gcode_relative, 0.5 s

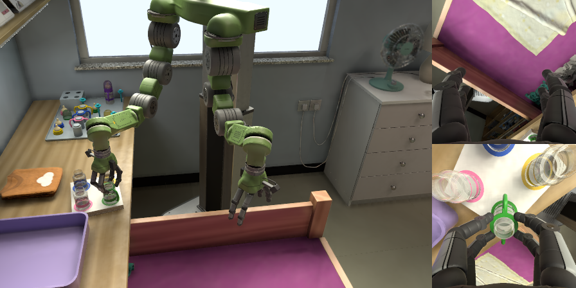R 532 76 95, 0 0 -100, -93 -36 0, 33, tips 19 -24 146, 18 24 146, -18 25 146, -18 -24 146. L 253 569 194, 0 0 -100, 99 13 0, 126, tips 18 74 147, 18 -74 147, -18 -74 147, -18 74 147. Base. Camera 889 1141 977, -54 -64 -54, -78 63 3

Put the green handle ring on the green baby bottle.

T1 G91 G1 X-0.5 Y0.0 Z2.3 A0.0 B0.0 C0.0 S37.6
T1 M100 (thumb) 0.4 -12.4 1.9
T1 M100 (index) -2.0 16.0 3.1
T1 M100 (middle) -2.0 16.1 2.8
T1 M100 (ring) -2.0 -15.8 3.9
